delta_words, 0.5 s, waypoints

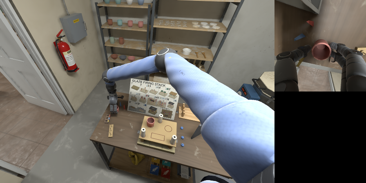R -195 862 694, 1 100 -1, -3 -1 -100, 57, tips 0 -41 176, 15 39 178, -15 39 178. Base. Camera 906, 0 69 73, 100 0 0

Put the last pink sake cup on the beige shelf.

R up 1 tipaway 0 close 19t500510500i500490500m500490500 B500500500
